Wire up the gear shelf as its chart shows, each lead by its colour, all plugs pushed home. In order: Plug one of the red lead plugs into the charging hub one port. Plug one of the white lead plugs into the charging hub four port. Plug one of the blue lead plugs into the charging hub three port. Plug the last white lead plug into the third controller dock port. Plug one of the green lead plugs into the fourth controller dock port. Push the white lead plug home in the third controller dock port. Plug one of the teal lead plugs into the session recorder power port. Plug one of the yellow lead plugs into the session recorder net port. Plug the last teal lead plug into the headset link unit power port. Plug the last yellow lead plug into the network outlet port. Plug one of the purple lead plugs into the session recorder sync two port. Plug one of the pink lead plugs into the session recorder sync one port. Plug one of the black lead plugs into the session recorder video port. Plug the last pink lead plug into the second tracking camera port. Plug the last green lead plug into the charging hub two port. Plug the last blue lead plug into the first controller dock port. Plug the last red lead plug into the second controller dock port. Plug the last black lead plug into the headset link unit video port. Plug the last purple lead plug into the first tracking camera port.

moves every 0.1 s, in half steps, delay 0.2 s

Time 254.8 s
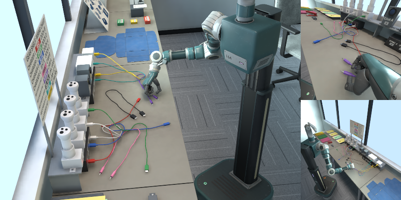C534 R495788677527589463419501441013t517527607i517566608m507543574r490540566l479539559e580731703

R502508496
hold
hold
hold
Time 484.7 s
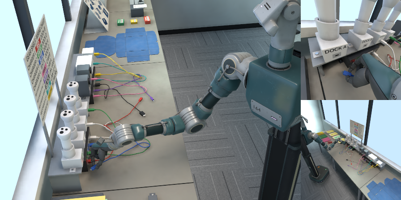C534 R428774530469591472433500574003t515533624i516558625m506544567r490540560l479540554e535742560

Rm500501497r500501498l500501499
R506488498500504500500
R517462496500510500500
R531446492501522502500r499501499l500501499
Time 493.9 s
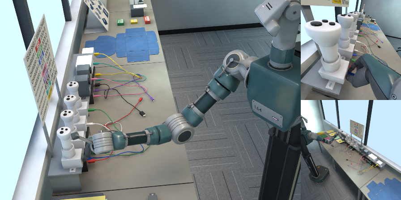C534 R421755522453588501500499600001t516536624i516558625m506545563r490543556l478542551e518728529

R490502499
hold
hold
R496502498
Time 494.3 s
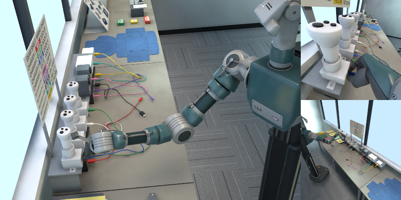C534 R420755523453588500499499600000t512537623i516558625m506545563r490543556l478542551e518728529

R499502498t510534482i508464479
R504502499500498500500t509531485i507466482
R509502499500496500500t509530486i506468483
R512502499500494500500t508529487i506469484
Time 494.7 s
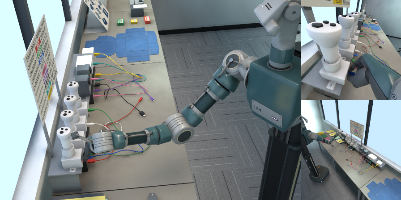C534 R420755523453588500499499600000t512536623i516558625m506545563r490543556l478542551e518728529

R516500499500494500500t508528488i506470485
R521500498500496500500t507527488i505471485
R524500501500496500500t505527488i505472486
R528500503500496500500
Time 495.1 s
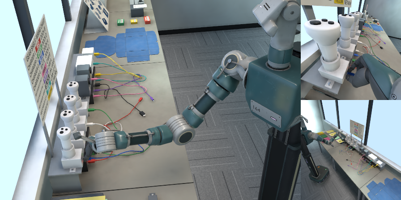C534 R422755522453588498495499600001t516535624i516558625m506545563r490543556l478542551e520731531

R529500504500496500500t502520492i504479491r500500499
R521502503t501512496i502487495
R510500501t501511497
hold
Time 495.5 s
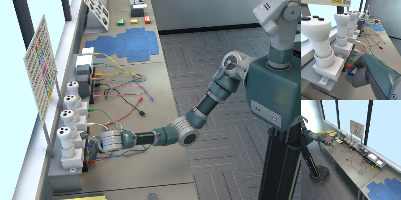C534 R427756523453588497492499600001t517535624i516558625m506545563r490543556l478542551e525735533

Ri502487496
hold
hold
R518520505500488500500e518518527
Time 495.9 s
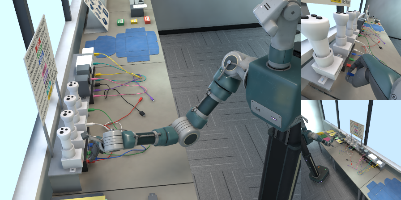C534 R428756523453588497492499600003t517534624i516558625m506545563r490543555l478542551e525736533

R532544508500474500500e541536547
R541558511500466500500t501514495i503486495e556544559
R541560511500464500500t500513495i502487495e558538562
R538564511500462500500
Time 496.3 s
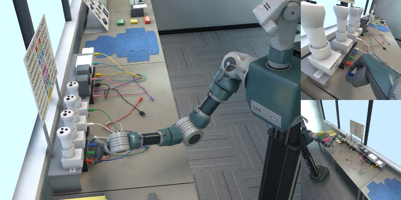C534 R432762524454588491480499598003t517534624i516558626m506545562r490543555l478542551e530740539

R536564510500460500500t501512496
R531560511502466499500
R527556508502474499500t502514496i503486495
R517546503500484500500t501513496i502488495
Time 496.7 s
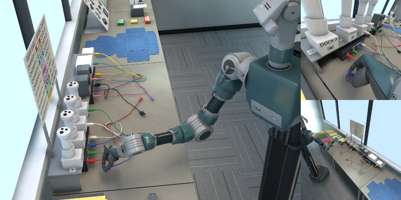C534 R439776526459589479453499588003t516534624i516558625m506545563r490543555l478542551e542747552

R508536502i502488496
R503520501500498500500
R503510501
hold
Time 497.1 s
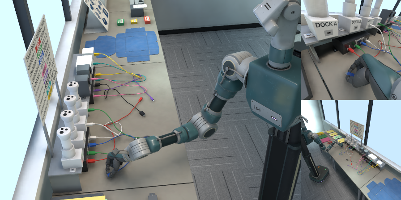C534 R442786527462589475445499584003t516534624i516558625m506545563r490543555l478542551e548748558

hold
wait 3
R501498497
hold
hold
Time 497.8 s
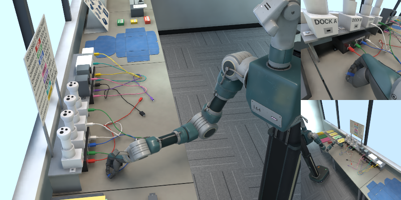C534 R442786527462589475445499583002t515534624i516558626m506545563r490543555l478542551e548748558

hold
Rt501506498i501493498
R502498499t501500500i500499500
Rt500499500i500501500
R502496499t500498500i500502500
Rt500498500i500502500
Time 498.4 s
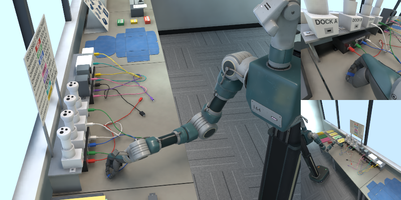C534 R442786527462589475445499583003t515534624i516559626m506545563r490543555l478542551e548748558

R507490503t500498500i500503500
R529470514t500494500i499507499m500498503r500499504l500498503e516502528
R547456524499500503500t500495500m500499503l500499503
R537466519m500499507r500498507l501497504
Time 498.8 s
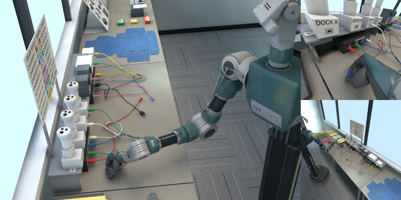C534 R442785527462589475445499583007t515531624i516561626m506545563r490543555l478542551e548748558

Rm500500504r500499504l501499505
Rm500498505r500500502l500500503
Rm500499504r500500502l500500503
Rr500500502
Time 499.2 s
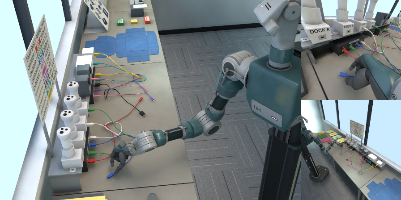C534 R449779530461588475445499583014t515527624i515568625m506544568r490541562l478539555e553749563

hold
Rm500501502r500500502l501500501
Rl501500501
R500502500500494500500
R494506502499486498500m500501501r500499501
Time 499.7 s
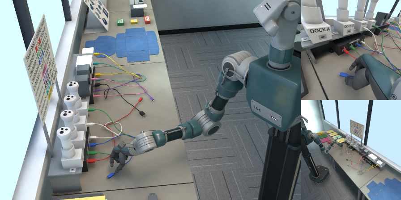C534 R448779530461589475445499583014t515526624i515568625m506542572r490541564l478539558e553749563

R491510504499482498500
R491510504501480497500
R493514500502482499500
R492522496
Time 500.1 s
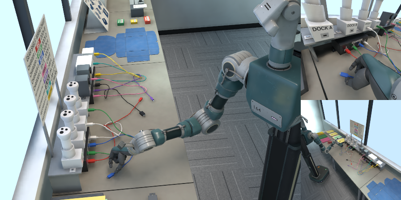C534 R447781530464589472438500579015t515526624i515568625m507543574r490540566l479539559e552748566

R496526493
R498520494
R501512497
hold
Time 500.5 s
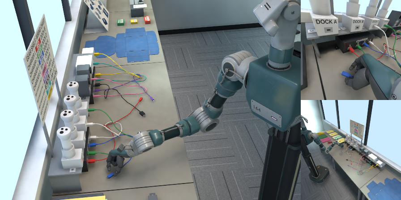C534 R445786530467589469432500573015t515526624i515568625m507544574r490540566l479539559e551748568

hold
Rt499502500i500499500
Rt499504500i500496500
hold
Rt500504500i500496500
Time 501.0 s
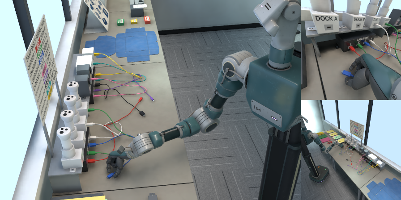C534 R445787530467589469432500573014t516526624i515568625m507544574r490540566l479539559e551748567

Rt499504500i500496500
Rt499504500i500496500
Rt499505500i500496500
R503500501t499505500i500496501
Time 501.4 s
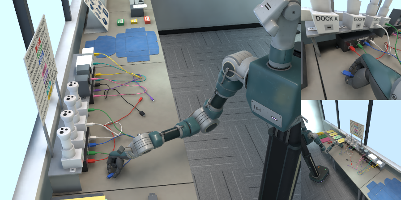C534 R445787529467589469432500573009t516529625i515563625m507544574r490540566l479539559e551748567

R503490501t499506499i501496500
R503476501t499506500i501494500
R503450501t500505499i501494498e489492512
R502432499t502512496i502487495m500500497r500501498l500500498
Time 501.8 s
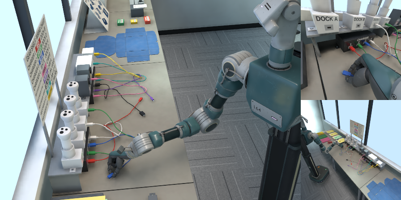C534 R445786529467589469432500573004t515533625i515560626m506544574r490540566l479539559e551748567

R502446499t502519493i503481492r500500497
R502472499t503520492m500500497r500500497l501500497
R503490498t502520493i503481493m500500497r500500497
Rm500500497r500500497l501501498
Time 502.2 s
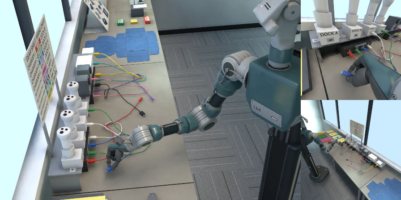C534 R445776530467589469432500573002t515534625i516558625m507544572r490540564l479539558e549747569

R503498501m500500497r500500497l500500498
Rt503520493m500500497r500500497l500500498
hold
Rm500500497r500501497l500501498
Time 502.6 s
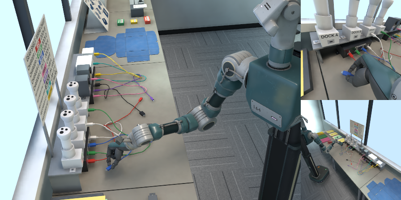C534 R445775530467589469432500573001t515534625i516558626m507544569r490540561l479540555e549746569

R501482497500504500500
R499454496500512500500m500500497l500501498
R494442492500524500500
R491454487500538500500m500501498r499501499l500501499
